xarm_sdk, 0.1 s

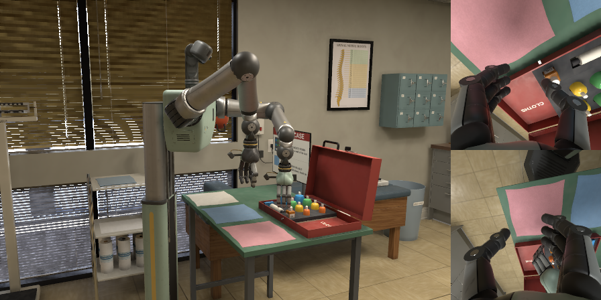R 340 -143 254, 0 -1 -100, -45 89 -1, 54, tips 0 -37 145, 23 35 146, 0 35 146, -23 35 146. L 484 17 125, 1 1 -100, 4 100 1, 53, tips 0 36 145, 23 -35 146, 0 -35 146, -23 -35 146. Base. Camera 503 -1680 631, -17 97 -15, 99 17 0
right.set_servo_cartesian([339.8, -143.5, 254.4, -179.7, -0.2, -153.3])
right.set_gripper_position(362)
right.move_thumb(0.0, -36.9, 145.0)
right.move_index(23.0, 34.5, 146.4)
right.move_middle(0.0, 34.5, 146.4)
right.move_ring(-23.0, 34.5, 146.4)
left.set_servo_cartesian([484.1, 17.1, 125.3, 179.5, 0.6, 177.8])
left.set_gripper_position(359)
left.move_thumb(0.0, 36.2, 145.0)
left.move_index(23.0, -35.1, 146.2)
left.move_middle(0.0, -34.8, 146.4)
left.move_ring(-23.0, -35.0, 146.4)
base.move(0.0, 0.0, 0.0)

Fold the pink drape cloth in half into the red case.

right.set_servo_cartesian([326.2, -142.6, 217.5, -179.7, -0.3, -150.8])
right.set_gripper_position(361)
right.move_index(23.0, 34.8, 146.4)
right.move_middle(0.0, 34.8, 146.4)
right.move_ring(-23.0, 34.8, 146.4)
left.set_servo_cartesian([475.2, 3.6, 119.7, 179.8, 0.5, 186.0])
left.set_gripper_position(365)
left.move_thumb(0.0, 36.7, 145.1)
left.move_index(23.0, -35.2, 146.1)
left.move_middle(0.0, -35.2, 146.4)
left.move_ring(-23.0, -35.3, 146.5)
base.move(-0.2, 0.0, 0.0)
